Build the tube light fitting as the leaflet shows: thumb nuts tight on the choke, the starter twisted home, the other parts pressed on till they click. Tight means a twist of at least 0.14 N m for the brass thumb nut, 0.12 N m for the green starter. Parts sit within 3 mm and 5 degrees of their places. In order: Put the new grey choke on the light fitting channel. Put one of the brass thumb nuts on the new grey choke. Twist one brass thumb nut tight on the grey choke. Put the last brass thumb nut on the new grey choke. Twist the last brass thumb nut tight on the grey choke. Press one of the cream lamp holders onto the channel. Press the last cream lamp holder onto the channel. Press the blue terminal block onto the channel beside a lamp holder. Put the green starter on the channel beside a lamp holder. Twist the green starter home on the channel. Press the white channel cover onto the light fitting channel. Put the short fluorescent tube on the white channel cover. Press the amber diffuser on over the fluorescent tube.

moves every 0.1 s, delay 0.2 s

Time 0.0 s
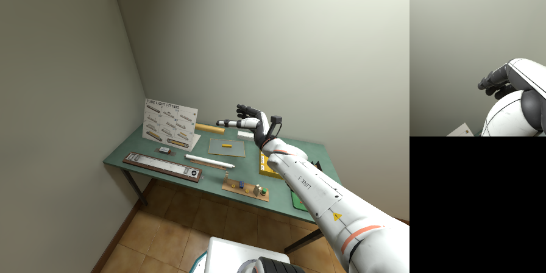C541 R528585383422514562563505578136t521485675i530648677m506649678r482650673l460647646e538537225

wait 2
Ri501500500m501500500r500485502l500497502
Ri503500500m502500500r501441491l502469509
Rm503500500r502417458l509424494
Ri502501500r503433425l510415454
Rr502471437l506449436
Ri501500500l501488453
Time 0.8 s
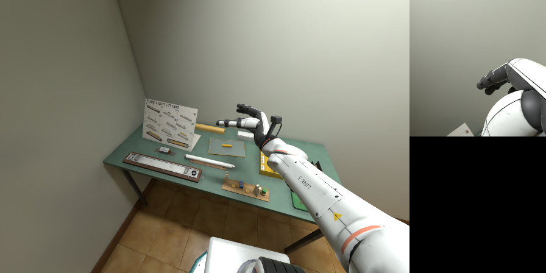C541 R528585383422514562563505578136t521485675i533648677m508649678r484571644l467585648e538537225

Rr501500493l500502483
Ri500499500r501500497l501502492
R499500501499499497500t500506502i500494501m500494500l501501495
R497501503498498493500t500511501i500490500m500488500
R494503505498497489500t500511501i501494499m500488500
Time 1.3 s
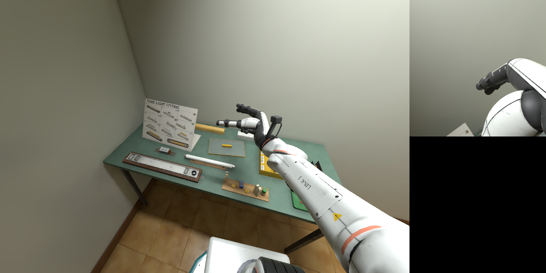C541 R528585383422515561562504578136t521485676i533641679m509648678r486557594l470556586e538537225

R492505507497496485500t500511500m500488500
R490505509496495482500t500511500i500494499m500488500
R490506509496495482500t500512500i500490500m500488500
R490506508497495482500t500511500i500490500m500488500
R489507508498495482500t500511500i500489500m500488500
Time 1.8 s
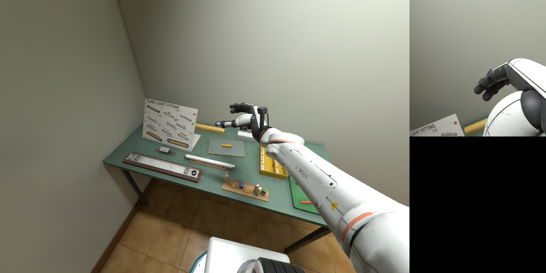C541 R524589386425538554556493583105t522504677i534631678m509628678r486557594l470556585e539536227

R488508509498495482500t500510500i500490500m500488500
R487508510499494483500t500509500i500489500m500488500
R487508510499494483500t500509500i500489500m500488500
R486510510499494482500t500509500i500488500m500495500
R485510511500494482500t500509500i500494500m500495500
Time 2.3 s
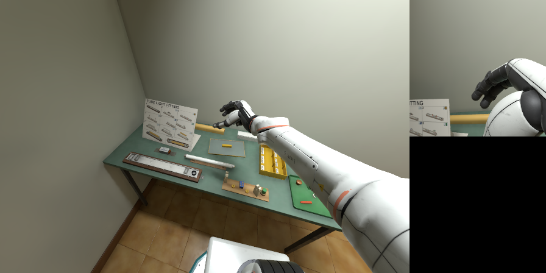C541 R518595391437564545542480588070t522520677i534613678m509609678r486557594l470556585e543535233

R484511512501493483500t500503500i500494500
R481512512501492483500t500503500
R479514513501492484500t500501500i500498500
R478514514501492485500t500508499i500496499m500496499r499501498l500500498
R476515514501491485500t500503500i500499500m500499500r499500500l500499500
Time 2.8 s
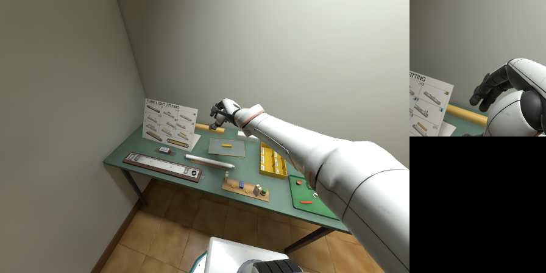C541 R509603398457582537520469593051t522529677i534602678m509602678r486557594l470556585e545533243

R475514514502491487500
R473515514501492489500r500500501l501500501
R472514514500493491500i500501500m500501500
R471513514499494493500
R470515514499495495500
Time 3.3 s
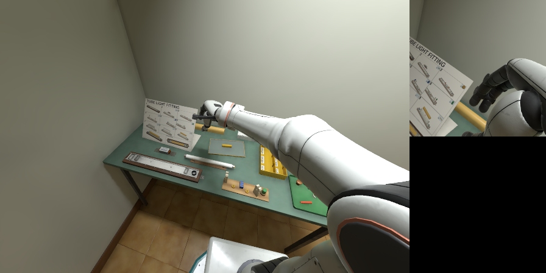C541 R496612406473591532496466594047t521532677i534601678m509600678r486557594l470555585e543532258

R467516514498495496500
R465518514496497498500
R461520515495500499500
R459523515494502500500
R457524514493505501500
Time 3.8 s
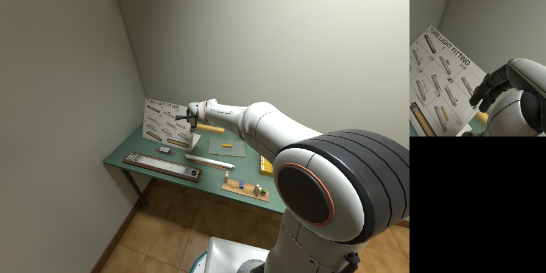C541 R478622414480595524485472595048t521532677i534601678m509601678r486557594l470555585e536535275

R456526513492508501500
R456528511492510501500
R458529509493512501500
R458532507494514501500
R460534504494515501500
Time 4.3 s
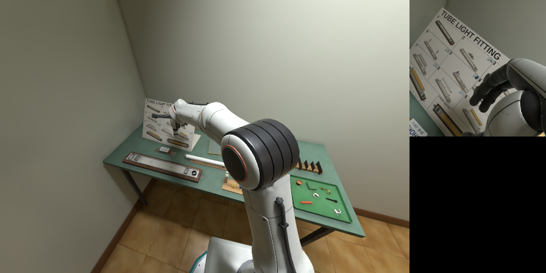C541 R454637421482598512498488599048t521532677i534601678m509601678r486557594l470555585e522545294

R462537502495515501500
R466539501496514501500
R474539499497512500500
R484533498498508500500
R493523498
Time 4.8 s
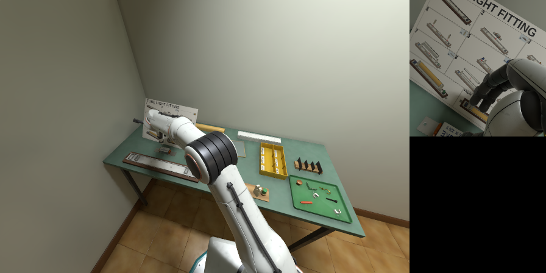C541 R432660423483598505527500596048t521532677i534601678m509601678r486557594l470555585e501567308

R499510499
R501502499
hold
hold
hold
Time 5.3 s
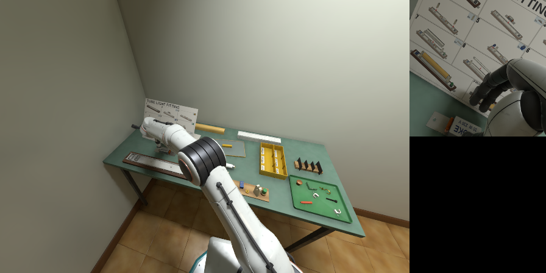C541 R430667423483598505529500596048t521532677i534601678m509601678r486557594l470555585e498571310

hold
hold
R502497498
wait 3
R500509497
R500519495501499500500
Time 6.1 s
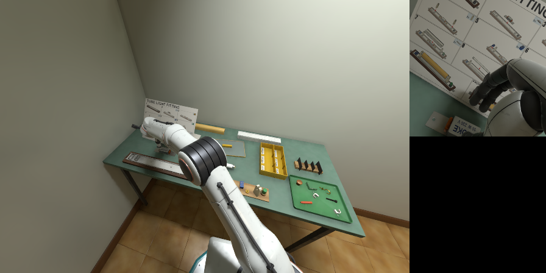C541 R430666422483598505529500596048t521532677i534601678m509601678r486557594l470555585e499570310

R500524495
R500522497
R501518498
R501513499
R501506499
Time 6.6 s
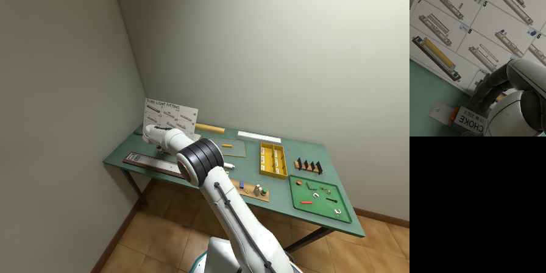C541 R430677421483598505528500596048t521532677i534601678m509601678r486557594l470555585e497573311

hold
hold
hold
Rt500504500i500496500m500497500
Rt500509500i500491500m500492500
hold
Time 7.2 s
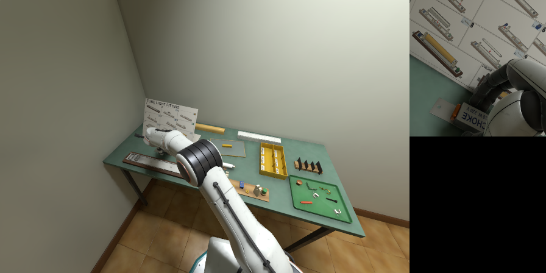C541 R430680421483598506528499596047t521532677i534601678m509601678r486557594l470555585e497574311

Rt500506499i500497499m500497499r500500499l500500499
Rt501512497i499494498m500495498r500500496l500500496
Rt501519494i498491497m500492497l501500496
Rt501519494i498490497m500491497r500500496l501501496
R501493499t502519495i499489498m500491497r500500496l501501496
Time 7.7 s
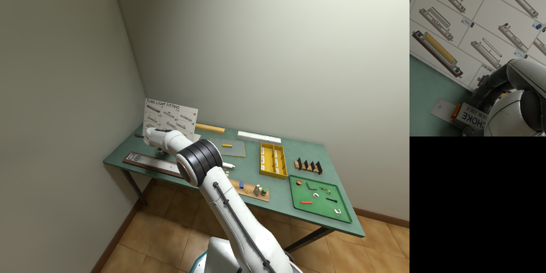C541 R430680421483598505528499596032t522541676i534594678m509594677r486557591l470556582e497574311

R501487497r500500496
R500476489r500501496l500501497
R500469477501500500500r500501496l500501497
R501470465
R501476456r500501496l500501497
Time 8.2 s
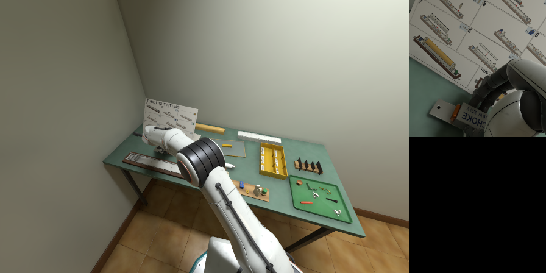C541 R430674418483598506528499596031t521542676i534593678m509594677r486557585l470557577e498571309

R502483453
R502488453499500499500
R503499460498501499500i498490497m499491497r499502499l500501499
R503509473497500500500
R502513486
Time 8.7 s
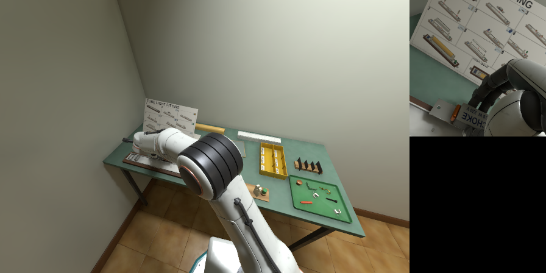C541 R431664395483598508529498596031t521542676i534593678m509594677r486558581l469559573e503555295

R501510495r500502499
R501506498
hold
hold
hold
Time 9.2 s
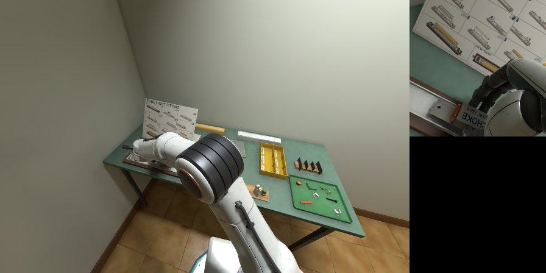C541 R431670389483598505529500596031t521541676i533593678m509594677r486561580l469559572e502553293

R501501500500500498500
R501504501
R501505500
R502504499501500499500
R501503499
R501504499
